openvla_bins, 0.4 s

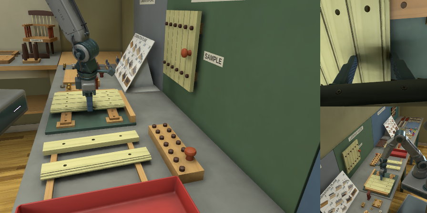R -282 -14 916, -13 80 59, 29 60 -74, 61. Base. Camera 1212, 5 -92 -38

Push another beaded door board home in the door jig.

134 120 111 128 128 128 158 128 128 128
